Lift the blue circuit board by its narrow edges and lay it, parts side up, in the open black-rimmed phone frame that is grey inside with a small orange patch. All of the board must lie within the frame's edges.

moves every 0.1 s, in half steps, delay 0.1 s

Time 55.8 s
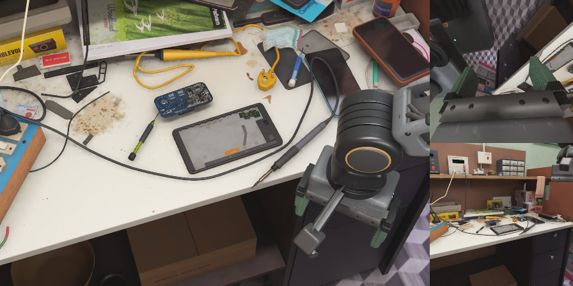C555 R538687353500600500411500545094e609594340

hold
R492502513500502500500
R480506531500506500494
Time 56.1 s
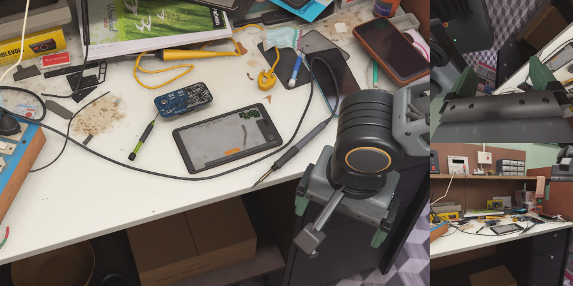C555 R537687354500600500411500546094e609594340

R464510557500512500500
R450514579500516500497
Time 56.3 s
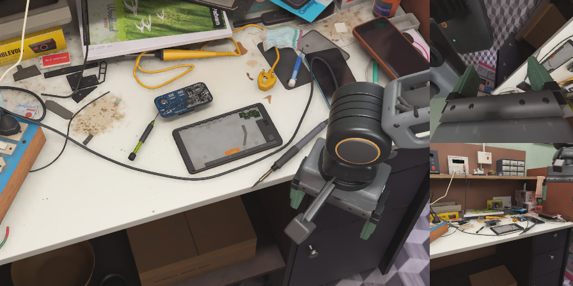C555 R534688360500600500413500549088e605596342

R441518590500520500500
R440520593500520500496
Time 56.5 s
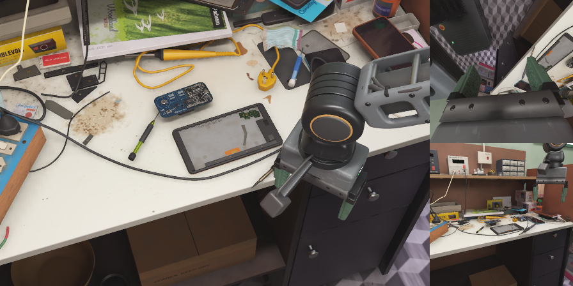C555 R526690372500600499418500557081e598599347

R440520593500520500500
R440522593503520500496
